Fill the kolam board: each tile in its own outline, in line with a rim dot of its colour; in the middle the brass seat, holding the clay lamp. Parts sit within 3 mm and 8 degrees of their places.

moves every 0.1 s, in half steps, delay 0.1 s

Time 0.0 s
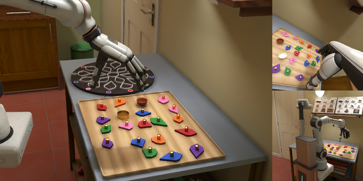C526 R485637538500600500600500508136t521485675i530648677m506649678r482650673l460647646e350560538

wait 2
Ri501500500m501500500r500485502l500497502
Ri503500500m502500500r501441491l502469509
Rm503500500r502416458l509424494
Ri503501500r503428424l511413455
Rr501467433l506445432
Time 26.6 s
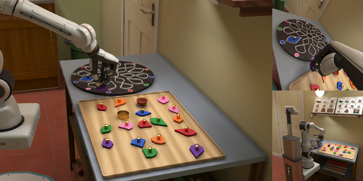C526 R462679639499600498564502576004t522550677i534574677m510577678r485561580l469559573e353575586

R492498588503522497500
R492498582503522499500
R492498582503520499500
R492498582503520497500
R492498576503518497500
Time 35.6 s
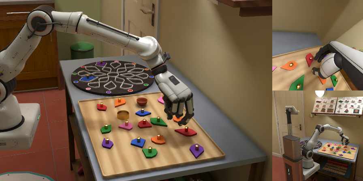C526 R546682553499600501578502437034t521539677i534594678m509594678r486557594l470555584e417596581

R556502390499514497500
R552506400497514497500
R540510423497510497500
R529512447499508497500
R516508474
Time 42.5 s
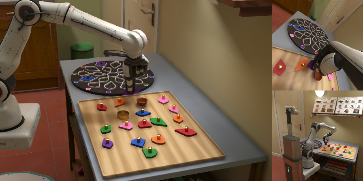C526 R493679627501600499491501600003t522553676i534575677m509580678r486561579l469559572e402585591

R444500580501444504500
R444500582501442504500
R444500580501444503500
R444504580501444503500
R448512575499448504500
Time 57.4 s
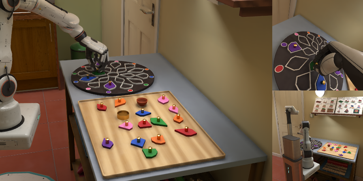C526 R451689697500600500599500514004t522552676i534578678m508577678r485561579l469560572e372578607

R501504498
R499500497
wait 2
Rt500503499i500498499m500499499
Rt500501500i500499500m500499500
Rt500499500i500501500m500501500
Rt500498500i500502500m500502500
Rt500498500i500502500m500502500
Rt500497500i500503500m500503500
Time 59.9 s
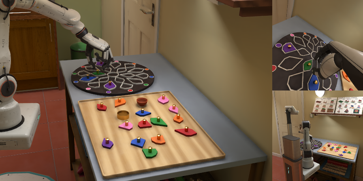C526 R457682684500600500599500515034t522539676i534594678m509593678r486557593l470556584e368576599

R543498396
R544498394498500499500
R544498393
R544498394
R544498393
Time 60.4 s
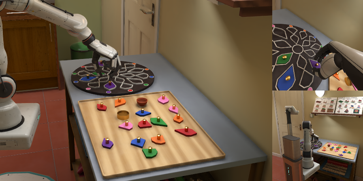C526 R468682659499600500599501516034t522539676i534594678m509593678r486557593l470556584e362575589

R544498393499500497500
R544498395
R544500395498500499500
R542504398
R537506407
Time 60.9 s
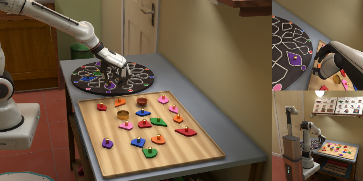C526 R481682628499600501599501516034t522539676i534594678m508593678r486557593l470556584e360575588

R527508431
R518510455
R508510477
R503506492
hold
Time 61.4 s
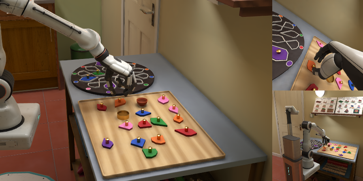C526 R484684620500600500599500516034t522539676i534594678m508593678r486557593l470556584e362575588

R498500499
hold
hold
hold
R500500500500498500500
hold
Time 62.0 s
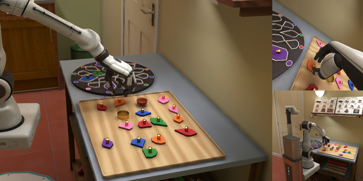C526 R484685620500600500599500517034t522539676i534594678m508593678r486557593l470556584e362575588

R498500499
hold
R498498499
hold
Ri500499500m500499500
R498504499t500503500i500496500m500495500
R497512497
R495522496i500496500m500495500
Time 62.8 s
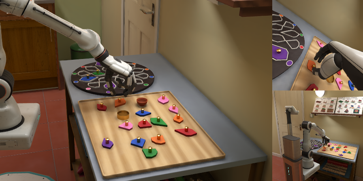C526 R484685620500600500599500517030t522540676i534592678m508591678r486557593l470556584e362575589

R495526496t500503500i500496500m500495500
R496522499i500496500m500495500
R498516499t500503500i500496500m500495500
R501510498t499503500i500496500m500495500
Ri500496500m500495500
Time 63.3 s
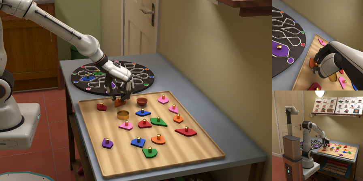C526 R483691619500600500599500517019t522544676i534586678m508583678r486557593l470556584e365575589

Rt500503500i500496500m500495500
R498498499t500503501i500495500m500495500
Rt500503501i500495500m500495500
Rt500504500i500495500m500496500
Rt500501500i500495500m501500500
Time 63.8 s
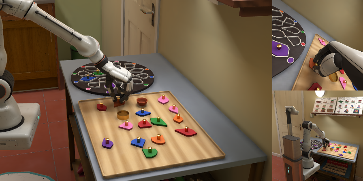C526 R483692619500600500599500517008t521548677i534579678m509576678r486557593l470556584e365575589

Ri500495500
Rt500506498i499499499m500497498
Rt501511497i498499498m499494497r500500496l501501497
Rl501501496
R498488499t501508498i499498499m500495498r500500496
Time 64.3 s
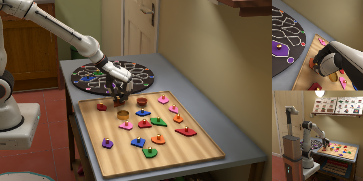C526 R483692619500600500599500517004t522551676i533577677m509575678r486557590l470556582e365575589

R498476499t500506499r500500496l501501497
R499460502501502498500t499505499m500496499r500500496l501501497
R500450506r500501496l500501497
R505452527500506500500t499507498r500501496l500501497
R512464555499512502500r500501496l500501497
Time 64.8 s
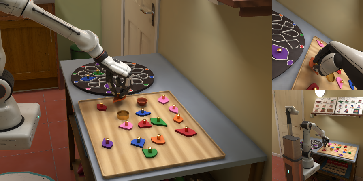C526 R484683621501600500599499515005t522550677i533577678m509575678r486558585l470558577e360575588

R518480581499516502500t499508498i500497499r499501496l500501497
R522492599500520500500l500501497
R523500610500522500500r499502498
R525500615500524500500r500502498
R528498620503526499500
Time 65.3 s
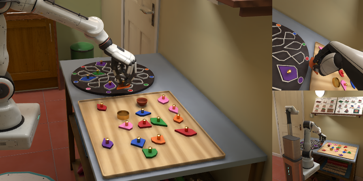C526 R489679646500600499600500497004t522550677i534577678m509575678r485560581l469559573e375577597

R526498617503526499500
R525498617503524499500
R526498619501524498500
R525498617500524500500
R526500619502524501500
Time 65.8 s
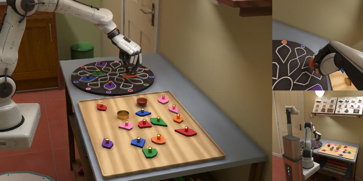C526 R497679679500600499596500472004t522551677i534577678m509575678r486560580l469559573e392587619

R525502610503522499500
R521506592503518499500t498507498m500495498
R518508583503516499500
R515514571503514499500
R511520553501510498500
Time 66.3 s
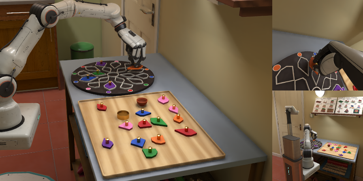C526 R503681706500600499589500454004t522550677i534577678m509575679r486560580l469559573e405608640

R507518528503506499500
R503512510
R500504500
hold
hold
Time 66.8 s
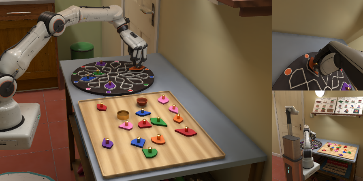C526 R504686712500600500587500451004t522550677i534577678m509575679r486560580l469559573e407613644

hold
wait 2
R498494495
hold
hold
R499498497
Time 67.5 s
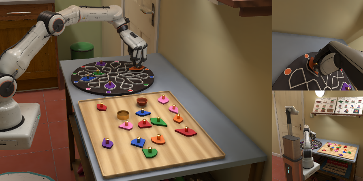C526 R504685712500600500587500451004t522551677i534577678m509575679r486560580l469559573e407613644

hold
hold
R498498499500494500500t498507498i499498500m499494497
R496498501500488500500
R496500499500484500500
R496502499500482500500
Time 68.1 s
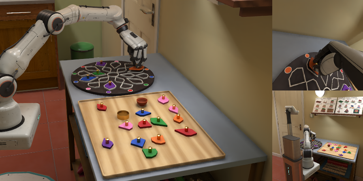C526 R504686712500600500591500458004t522551677i534577678m509575678r486560580l469559573e406610642

R496504499500486500500
R496506501500490500500
R498510499
R499510497
R499508497
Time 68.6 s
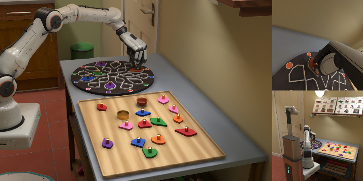C526 R504689712500600500594500465004t522550677i534577678m509575678r486560580l469559573e405608641

R498506499
Rt498505498i500499499m500497498r500501500
Rr500500501l501499501
Rr500500502l501499502
hold
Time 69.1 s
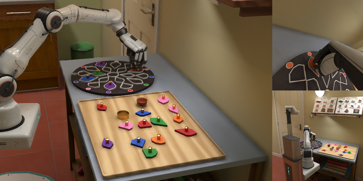C526 R504690712500600500594500465004t521550676i534577678m509575678r486560581l469558574e405608641

hold
Rt499506499
hold
Rm499496498l500500499
Rr499500499
R498500499i499498499
hold
Rt499506498m500495498r500501499
Rt499503499i500499500m500498499
Rt501500500i501500500m500499500r500500501
Rt500499500i500501500m500501500r500499500
Rt500498500i500502500m500502500
Rt500498500i500503500m500503500
Rt500497500i500503500m500503500
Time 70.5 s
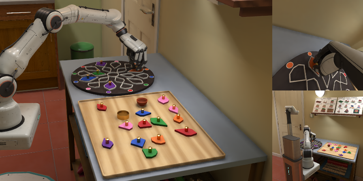C526 R504690713500600500594500465008t521549677i534580678m508577678r486560581l469558573e405609641

Rt500491500i500509500m500513500r500498503l500499502
Rt500485500i500511500m500516499r500496505l501496504
Rt500489500i500514500m500519499r500498509l501498507
Rt500497500i500512501m500510500
Rt500503500i500509501m500502501r500501505l501500504
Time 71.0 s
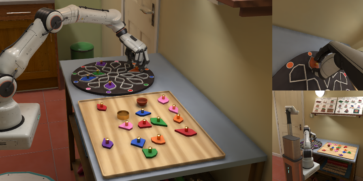C526 R504690713500600500594500465038t521536677i534594677m508597677r486557589l469556580e405609641

Rm501497501r500500503l501500502
R499494497r500500503l501500503
R499486497
R499474497i500498500m500499500l500500502
R497464497i500496500r500500501
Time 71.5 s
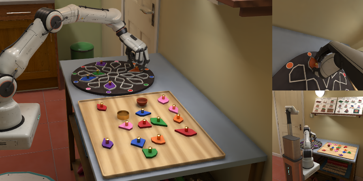C526 R504688712500600500594500465036t521539677i534598678m509594678r486557593l470556584e405608641

R503464486501502498500i500495500l500500501
R509472467500508500500i500497500
R521484440500516500500
R532490416500522500500
R539496395500528500500
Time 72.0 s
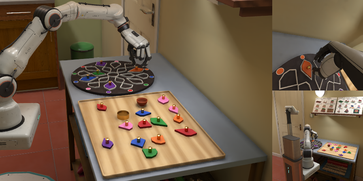C526 R508682701500600500589500455033t521539677i534594678m509594678r486557594l470555585e406604636

R539498389500530500500
R539498389500530500500
R541498385498532499500
R542498388497532501500
R543496386497530501500
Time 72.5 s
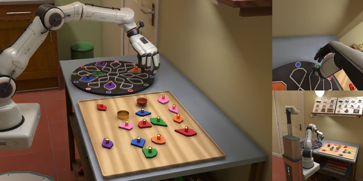C526 R521682667500600500571500429033t521539677i534594678m509594678r486557594l470555585e411602627

R541498389498530499500
R540498387498532499500
R542500388498530499500
R541502391500528500500
R533508406500526500500
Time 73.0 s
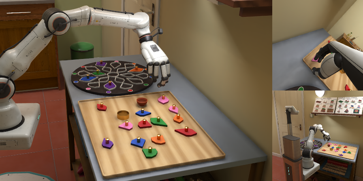C526 R531682641500600501551501414033t521539677i534594678m509594678r486557594l470555585e419605618

R525510428498520499500
R515510459498512499500
R504508482
R499506496
hold
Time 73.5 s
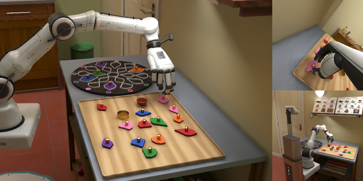C526 R535685630500600501541501409033t521539677i534594678m509594678r486557594l470555585e423608616

R498498499498500499500
hold
hold
R498504499t500505500i500495500m500495500
R498512499
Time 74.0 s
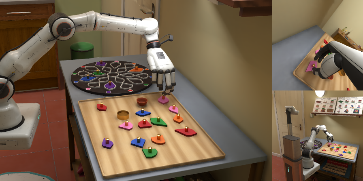C526 R535685630500600500541500409031t521540677i534593678m509593678r486557594l470555585e423608616

R498520499i500495500m500495500
R498524499t500504500i500495500m500495500
R498522499t500504500i500495500m500495500
R498514499t500504500i500495500m500495500
Rt500504500i500494500m500495500
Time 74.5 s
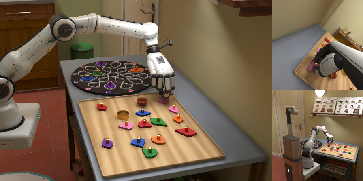C526 R535691631500600500541500409016t521547677i534584678m509584678r486557594l470555585e424609617

R499500497t500504500i500494500m500495500
Rt500504500i500494500m500495500
Rt500505500i500494500m500495500
Rt500501500m500499500
Rt500505498i499498498m499498498r500500499l501500499
